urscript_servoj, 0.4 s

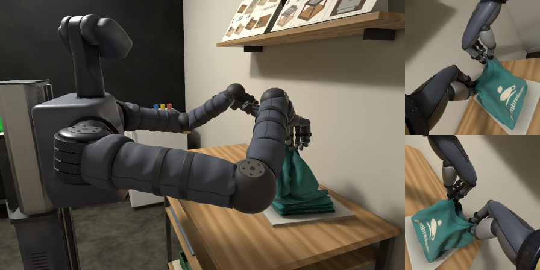R joints 82 28 -64 91 59 -65 23, 651 -29 1045, 26 10 -96, 77 58 26, 0, tips 15 39 124, 22 49 125, 5 50 126, -12 47 122, -28 49 110. L joints 72 29 -51 97 53 -73 19, 639 67 1040, 27 -8 -96, -79 55 -27, 0, tips 15 -45 125, 22 -55 127, 5 -44 124, -13 -46 122, -28 -48 109. Torso joints 628. Base. Camera 204 -758 1300, 19 95 -26, 98 -20 -1
servoj([1.4255, 0.4807, -1.1195, 1.5883, 1.0214, -1.1337, 0.3987]) # right
rq_move(255) # right
set_thumb([0.015, 0.039, 0.124]) # right
set_index([0.022, 0.049, 0.125]) # right
set_middle([0.005, 0.050, 0.126]) # right
set_ring([-0.012, 0.047, 0.122]) # right
set_little([-0.028, 0.049, 0.110]) # right
servoj([1.2584, 0.5129, -0.8986, 1.6906, 0.9221, -1.2666, 0.3380]) # left
rq_move(255) # left
set_thumb([0.015, -0.045, 0.125]) # left
set_index([0.022, -0.055, 0.127]) # left
set_middle([0.005, -0.044, 0.124]) # left
set_ring([-0.013, -0.046, 0.122]) # left
set_little([-0.028, -0.048, 0.109]) # left
set_torso([0.628])
set_base([0.000, 0.000, 0.0000])

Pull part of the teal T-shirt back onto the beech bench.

servoj([1.4385, 0.5665, -1.1232, 1.8460, 1.0025, -1.2283, 0.5718]) # right
set_thumb([0.021, 0.079, 0.102]) # right
set_index([0.018, 0.026, 0.113]) # right
set_middle([0.005, 0.037, 0.119]) # right
set_ring([-0.012, 0.048, 0.122]) # right
servoj([1.2339, 0.5772, -0.8774, 1.9194, 0.9164, -1.3698, 0.4728]) # left
set_thumb([0.021, -0.086, 0.101]) # left
set_index([0.019, -0.027, 0.114]) # left
set_middle([0.005, -0.036, 0.119]) # left
set_base([0.000, 0.000, 0.0005])
